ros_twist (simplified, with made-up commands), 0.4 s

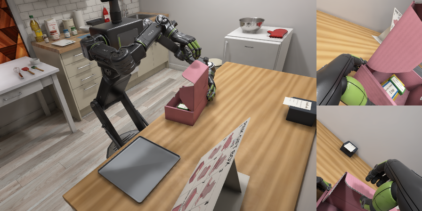R 501 44 1135, 29 5 -95, 94 17 30, 37, tips 15 24 124, 21 74 125, 4 77 125, -12 76 122, -27 78 109. L 523 109 902, -24 -90 -38, -97 26 0, 96, tips 15 12 123, 21 -106 124, 4 -106 126, -13 -107 122, -28 -104 102. Base. Camera 1023 -828 1519, -56 62 -55, 78 63 -7

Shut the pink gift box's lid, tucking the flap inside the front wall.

right_twist: {linear: {x: 0.086, y: 0.013, z: -0.120}, angular: {x: -0.03, y: 0.24, z: -0.01}}
right_gripper: {position: 0.042}
right_thumb: {thumb_x: -0.002, thumb_y: -0.048, thumb_z: 0.008}
right_index: {index_x: 0.000, index_y: 0.018, index_z: 0.004}
right_middle: {middle_x: 0.000, middle_y: 0.003, middle_z: 0.002}
right_ring: {ring_x: 0.000, ring_y: 0.000, ring_z: 0.000}
right_little: {little_x: 0.000, little_y: 0.000, little_z: 0.000}
left_twist: {linear: {x: 0.000, y: 0.000, z: 0.000}, angular: {x: 0.00, y: 0.00, z: 0.00}}
left_gripper: {position: 0.096}
left_thumb: {thumb_x: 0.000, thumb_y: 0.000, thumb_z: 0.000}
left_index: {index_x: 0.000, index_y: 0.000, index_z: 0.000}
left_middle: {middle_x: 0.000, middle_y: 0.000, middle_z: 0.000}
left_ring: {ring_x: 0.000, ring_y: 0.000, ring_z: 0.000}
left_little: {little_x: 0.000, little_y: 0.000, little_z: 0.000}
cmd_vel: {linear: {x: 0.000, y: 0.000}, angular: {z: 0.000}}
